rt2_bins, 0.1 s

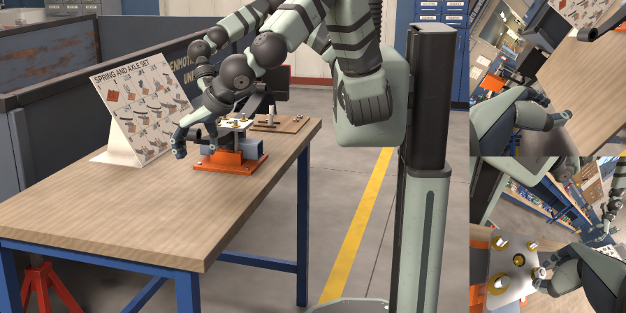R 458 -65 948, -1 4 -100, -42 91 4, 15, tips 13 20 104, 13 59 105, 6 36 62, -8 34 55. L 433 380 998, 0 0 -100, -97 25 0, 40, tips 37 -22 103, 17 -75 105, 6 -75 107, -11 -74 102. Base. Camera 232 1479 1388, 11 -93 -34, -99 -10 -3

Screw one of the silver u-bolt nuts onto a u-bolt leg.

0 128 129 128 129 127 146 208 128 128 128 128 128 128 128 128 128 128 128 128 128 128 128 128 128 128 129 128 128 128 128 128 128 128 128 128 128 128 128 128 128 128
